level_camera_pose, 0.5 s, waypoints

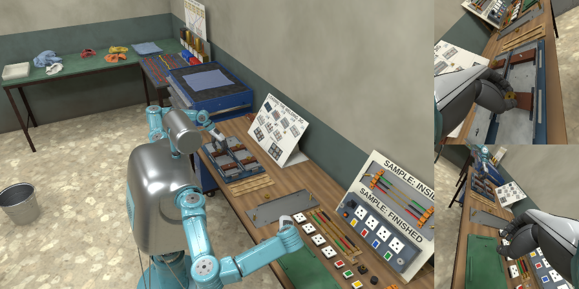R 219 1007 820, 6 97 26, 20 -26 94, 22, tips 15 29 124, 22 65 125, 4 65 125. L -28 1131 1560, 0 100 0, -90 0 44, 17, tips 17 -30 124, 23 -62 125, 4 -63 125. Base. Camera 1198, -2 57 82, 100 4 0
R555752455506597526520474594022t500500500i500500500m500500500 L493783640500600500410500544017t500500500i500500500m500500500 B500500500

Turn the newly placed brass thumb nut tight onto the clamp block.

R555752455506597525520474594022 L493783640501600500495500600002t499469486i498515494m501516493
